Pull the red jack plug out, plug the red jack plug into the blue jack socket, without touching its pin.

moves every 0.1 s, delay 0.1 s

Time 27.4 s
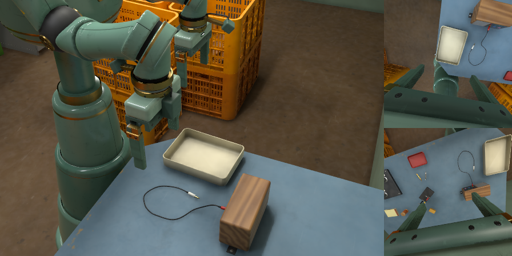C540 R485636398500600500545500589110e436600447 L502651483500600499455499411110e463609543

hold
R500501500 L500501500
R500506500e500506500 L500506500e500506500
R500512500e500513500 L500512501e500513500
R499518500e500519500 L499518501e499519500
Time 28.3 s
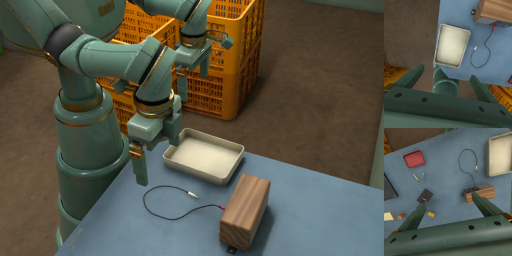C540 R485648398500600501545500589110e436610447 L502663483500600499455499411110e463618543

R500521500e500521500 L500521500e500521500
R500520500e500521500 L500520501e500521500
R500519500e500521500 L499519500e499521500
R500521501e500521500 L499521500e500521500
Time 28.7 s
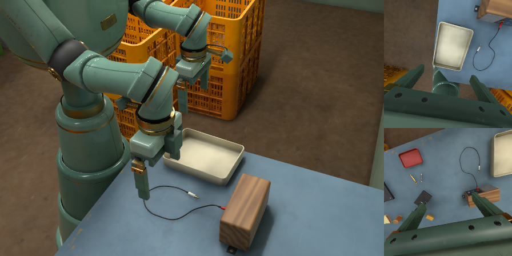C540 R485657398500600500545500589110e436619447 L502672483500600499455499411110e463627544

R500520500e500521500 L500520500e500521499
R499519500e500521500 L500520500e500521500
R499519500e500521500 L500520500e500521500
R500520500e500521500 L500520501e500521500
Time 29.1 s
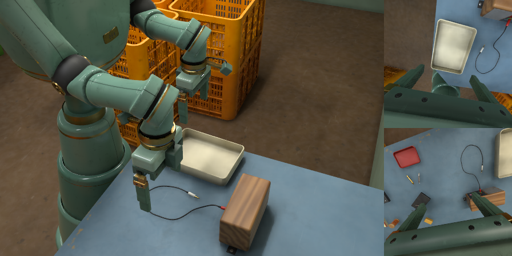C540 R485666398500600500545500589110e436628447 L502681483500600499455499411110e463636544

R500520500e501521500 L500520501e500521500
R500520500e501522500 L499520500e500521499
R500520500e500522500 L500520500e500521499
R500520500e500522500 L500519500e500521499
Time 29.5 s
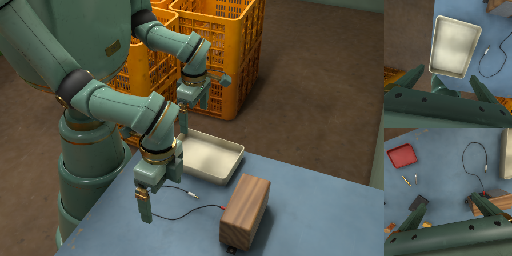C540 R485675398500600500545500589110e436637447 L502690483500600499455499411110e463645544

R500517501e501522499 L500516500e502521500
R500511501e501519498 L500511500e503519500
Re501510499 L500505500e502510500
hold
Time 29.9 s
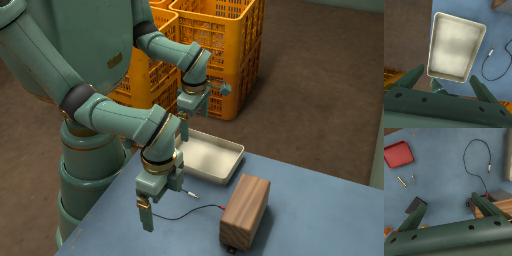C540 R485681398500600500545500589110e436646447 L502696483500600499455499411110e464654544

R499500500
hold
hold
R502502504499492498496e490505496
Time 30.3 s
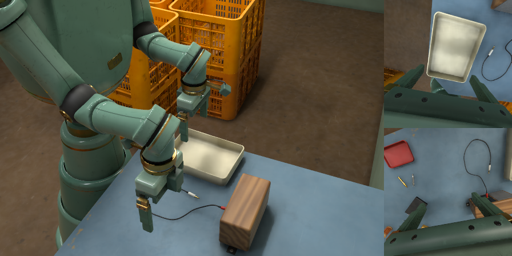C540 R485681398500600500545500589110e436647447 L502696483500600499455499411110e464655544

R504503509497483496486e484509498
R506505514495472493500e479511504
R509507517493464491491e475512506
R511508520491460491500e473511507
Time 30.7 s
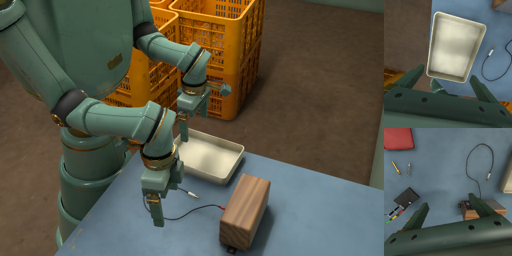C540 R487682402508600496516503599087e431650447 L502696483500600499455499411110e464655543

R511508520489459492490e474510509
R511508520487459492500e473509507
R511509520485459493490e472508505
R511510519483460494500e473506505
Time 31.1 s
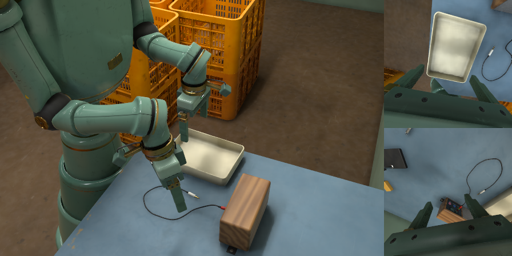C540 R492686410524596489459521589067e419654449 L502696483500600499455499411110e464655543

R512510519482460494490e475505505
R512510518480461495500e476504503
R512510518478462496491e477503499
R512511516477463497500e479502495
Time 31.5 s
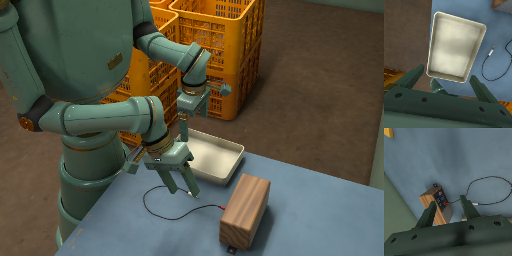C540 R497690418540590481421544542048e409656451 L502696483500600499455499411110e464655543

R513512515475464497490e481502492
R513514514473465498500e484501489
R514514513472466499496
R514515511470467499500
